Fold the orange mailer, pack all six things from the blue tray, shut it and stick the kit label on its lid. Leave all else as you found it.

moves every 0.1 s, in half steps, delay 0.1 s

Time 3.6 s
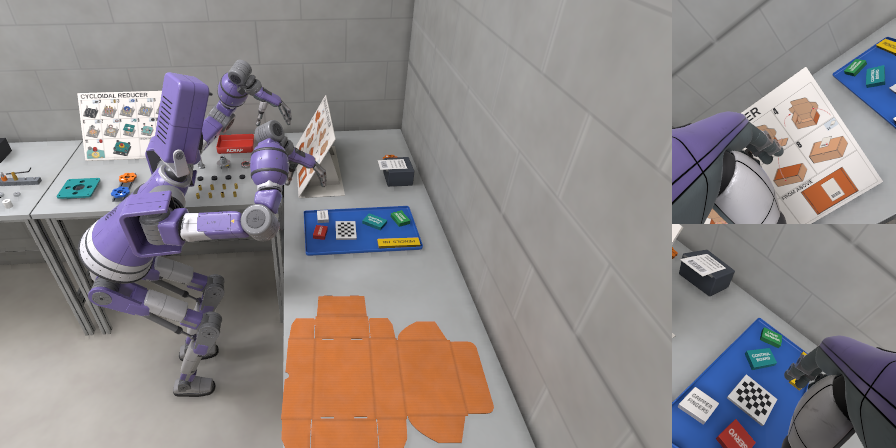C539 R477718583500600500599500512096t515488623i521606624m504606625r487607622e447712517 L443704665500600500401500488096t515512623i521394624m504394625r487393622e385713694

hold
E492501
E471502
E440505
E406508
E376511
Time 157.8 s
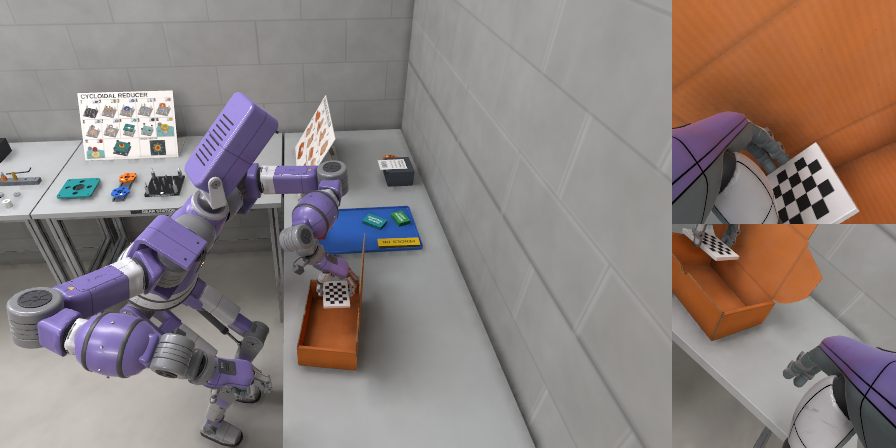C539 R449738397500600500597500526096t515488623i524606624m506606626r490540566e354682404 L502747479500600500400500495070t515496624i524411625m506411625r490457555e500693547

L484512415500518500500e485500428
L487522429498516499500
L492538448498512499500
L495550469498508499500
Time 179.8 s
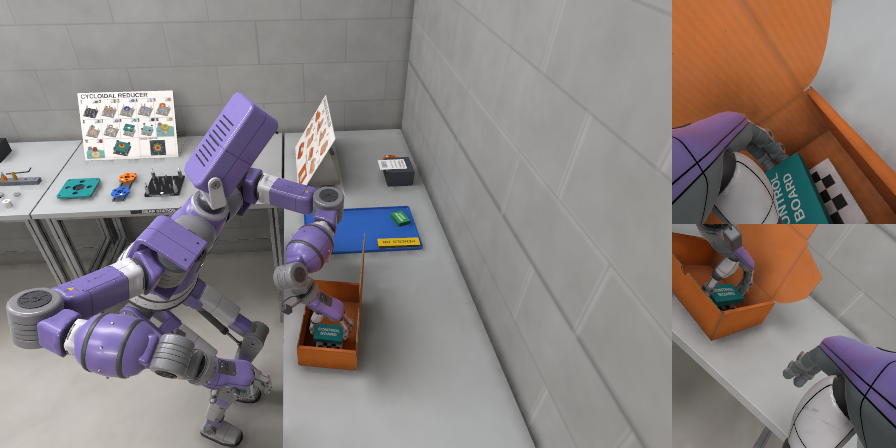C539 R449738397500600500597500526096t515488623i524606624m506606626r490540566e354682404 L499766459500600500401500511075t514502625i524412625m506412625r490457556e497710534

L500514500
L500504500
hold
Lt501484501
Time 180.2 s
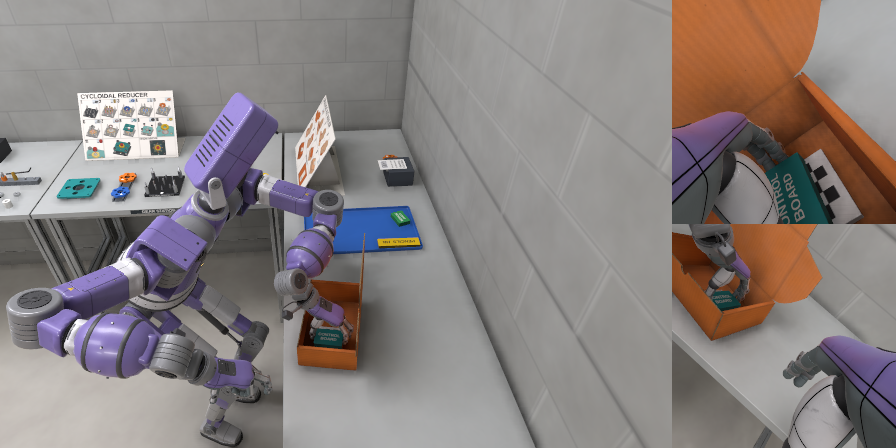C539 R449738397500600500597500526096t515488623i524606624m506606626r490540566e354682404 L499769459500600500401500511076t515502624i524412625m506412625r490457556e497712534

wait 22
Lt500491501i500505500m500505499
Lt500499500i500501500m500501500
Lt500501500i500499500m500499500
Lt500501500i500498500m500498500
Lt500501500i500497500m500498500
Lt500502500i500497500m500497500
Lt500507499i500489500m500489500r500501503
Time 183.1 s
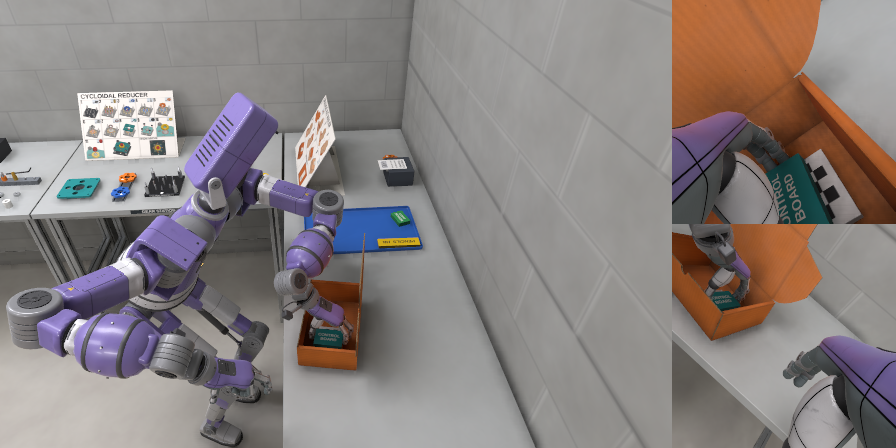C539 R449738397500600500597500526096t515488623i524606624m506606626r490540566e354682404 L499769459500600500401500511081t515505624i524409625m506409625r490457556e497712534

Li500488500m500488500r500501505
Lr500501506
Lt501500500r500501506
L500490500t501498501i499500500r500501505
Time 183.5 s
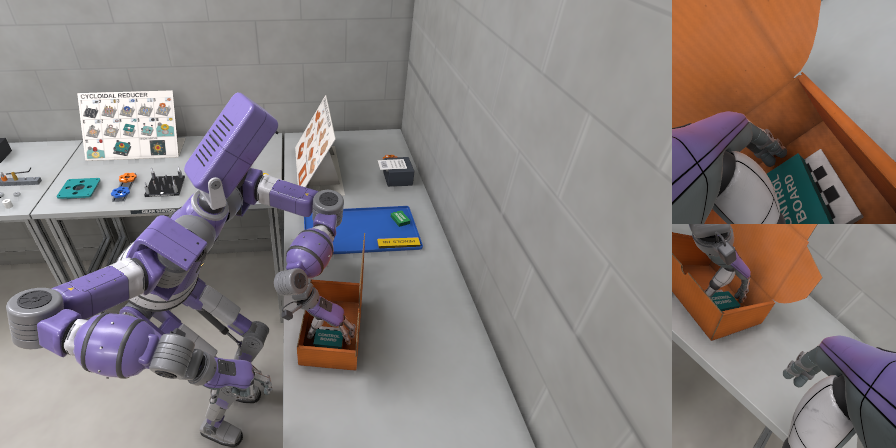C539 R449738397500600500597500526096t515488623i524606624m506606626r490540566e354682404 L499769459500600500401500511096t515511623i524397625m506398626r490459561e497712534

L500466500
L501440503t500499500
L500420507r500500501
L501418522e508452521
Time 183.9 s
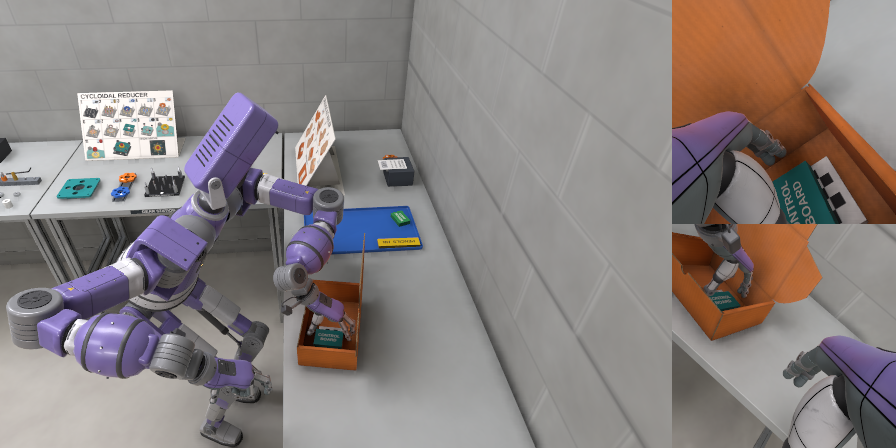C539 R449738397500600500597500526096t515488623i524606624m506606626r490540566e354682404 L499761459500600499401500511096t515510624i523397625m506397625r490459565e498707535

L502430543500498500500e510452537
L504452570e512444561
L505472599500496500500e513458587
L506488621502496501500e511476612
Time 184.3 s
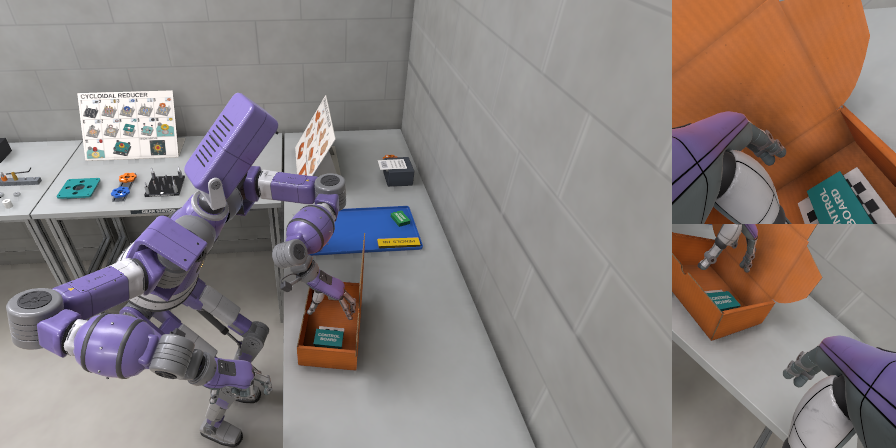C539 R449738397500600500597500526096t515488623i524606624m506606626r490540566e354682404 L499748470501600499400501510096t515510624i523397625m506397625r490459566e500696547

L506498632502494501500
L509502636502494501500
L511502633502494501500
L515502633502494501500e467502646
